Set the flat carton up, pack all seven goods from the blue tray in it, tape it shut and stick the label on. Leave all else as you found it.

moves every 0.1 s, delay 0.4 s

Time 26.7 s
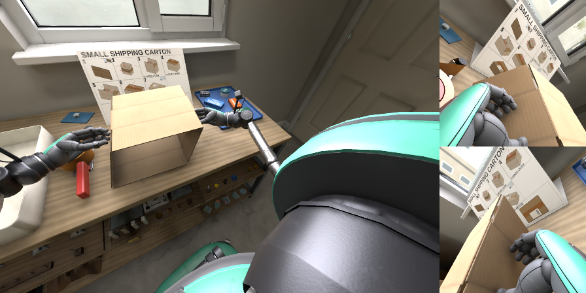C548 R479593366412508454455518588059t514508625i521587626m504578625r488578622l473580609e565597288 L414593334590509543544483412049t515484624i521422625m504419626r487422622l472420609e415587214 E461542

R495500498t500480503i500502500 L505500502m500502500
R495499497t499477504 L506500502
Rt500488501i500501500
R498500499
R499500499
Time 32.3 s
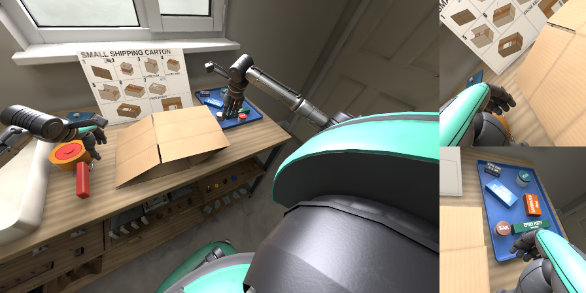C548 R514595379485596477524526593060t515509624i521585625m504584625r488584622l472587609e585557317 L405607331496600495530496405060t515491624i521416625m504416625r488416622l472413609e402564226 E461542

hold
R499501500 L500502500
R497504499 L500508500
R496507497 L499514499
R495509497 L499517500
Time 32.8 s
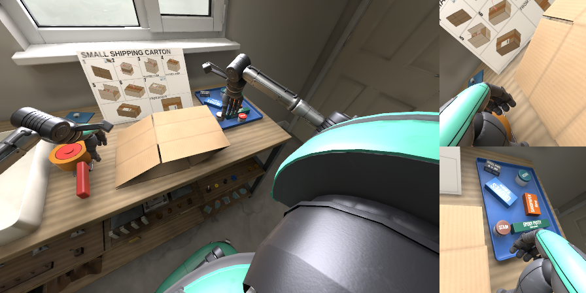C548 R514595379486596476524527593060t515509624i521585625m504584625r488584622l472587609e583558317 L405608331493600494529496405060t515491624i521416625m504416625r488416622l472413609e402563227 E461542

R494509497 L499517500
R493509496 L499517500
R490508495501500500500 L501516500
R485505493 L503512501
R483500493500500501500 L505507502
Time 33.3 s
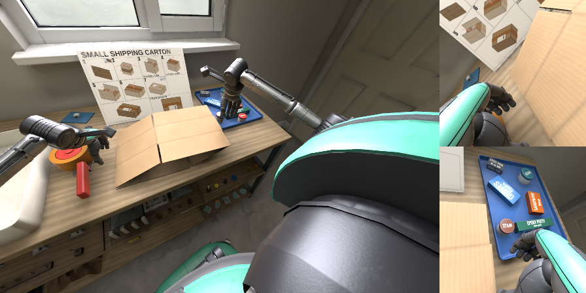C548 R512598378486596476524527593060t515509624i521585625m504584625r488584622l472587609e582560317 L404614331493600494530496405060t515491624i521416625m504416625r488416622l472413609e403565226 E461542

R486495494499501503500 L504503502
R490493495498501504500 L503501501500500499500
R495494497499501503500
hold
R500500500 L500501499500500500500
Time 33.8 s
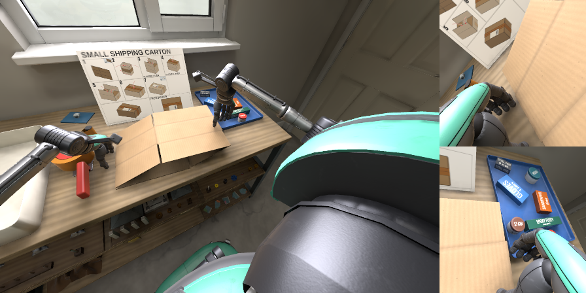C548 R505600375485596476524526593060t515509624i521585625m504584625r488584622l472587609e578563318 L406620332493600494529497405060t515491624i521416625m504416625r488416622l472413609e405568227 E461542

Ri500499500
hold
R499497500499500502500t500505500i500496500m500496500r500496500l500497500 L502500500500500499500t500496500i501504500m500504500r500504500l500503500
R497487501497501507500t500506500i500495500m500495500r500495500l500495500 L506500501501499495500t500494500i501505500m500505500r500505500l500504500
R495478501496503513500i500501500m500495500r500495500 L510499503502498491500m500505500r500505500l500504500
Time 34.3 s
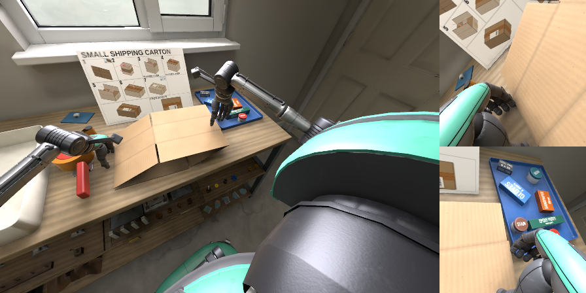C548 R503599374482595476524528593060t515509624i521585625m504584625r488584622l472587609e577564318 L406620332494600495530497405060t515491624i520416625m504416625r488416622l472413609e405568227 E461542

R491475498496504516500t500504500i500498500m500501500l500496500e506496499 L514497504504497487500t500496500m500501500l500503500
R487476496497504515500t501513499i500492500m500499500 L516494505506496483500t501486498i500506499m500504499
R484479494498503514500t500510499i501491500m500500499 L515492505507496479500t501479497i501510499m500506499
R480483491499503513500t500504500m500498500r500498500l500498500 L512492505508497477500t500503500i502499500m500501500
R476488487500503512500t499492501r500500499l500501500 L508492503508498475500i503495501
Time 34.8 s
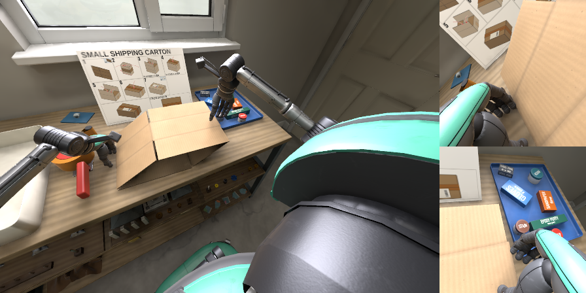C548 R501592374469591473523535591053t515514624i520585625m504579625r488579622l472582609e578563318 L409620333503600497532496405050t515485624i520421625m504420625r488421622l472418609e405569227 E461542

R474492485499502512500i502496501 L505491503508498475500i504492502e500506490
R478492489500497512500r500501500 L499488501508497476500e499505490
R482493491501490512500t499497500i501498500 L498484500509496476500i502497500
R486496492501484512500 L498483498508496476500
R490498494500480512500 L497482498508497476500
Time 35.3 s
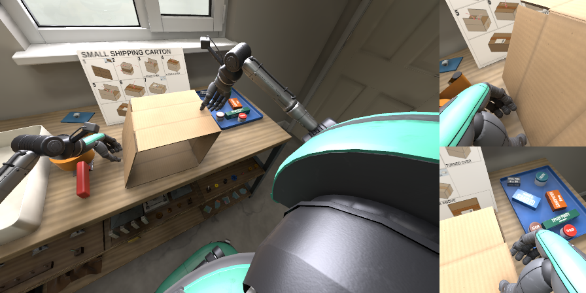C548 R490580370444580476520541589046t516517624i521579625m504578625r488578621l472581610e578565317 L415616335545589512538493408046t515483624i520422625m504422625r488421622l472419610e406573221 E461542

R491500496499479512500 L496481498508497476500i501500500
R490502497499480513500 L495482497507496476500i500501500
R492506498498481514500 L495483497507496477500
R495510499497483516500t498502500i500499500 L496485498507497480500i500501500
R500515502496487520500t500501500 L498487500506498483500i500501500
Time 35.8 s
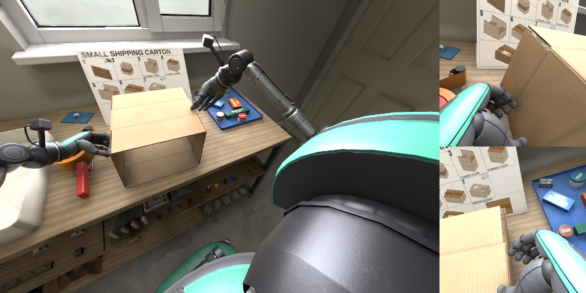C548 R483577366438568461489542590049t516514625i521578625m504578625r488579622l472581609e578568315 L415607335574562526540490409048t515484624i522420625m504422625r488421622l472419610e406577218 E461542

R503520503496491522500t500501500 L500489501505498484500i500502500
R503524502496497523500i500502500 L501489501505498484500
R501524500497503522500 L501491501504498486500
R499520497498507518500i500503500 L502493502503499491500t500501501
R497514496498509513500i500503501 L503496502502499495500
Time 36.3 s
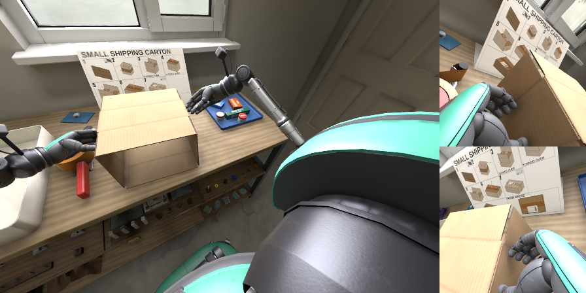C548 R481581365434545439451536579047t515515625i521576625m504578625r488579622l472581609e574576311 L413597334589527537541485410048t515484624i521421625m504422625r488421622l472419610e410582216 E461542

R495511495499509509500i500504501 L505498502
R494510494499509507500 L505499503t500499500m500498501
R493509493499509507500i500505501 L506500504i500499500
R492509493499508506500
R493506494500504503500i500505501 L507500503t501499500m500497502
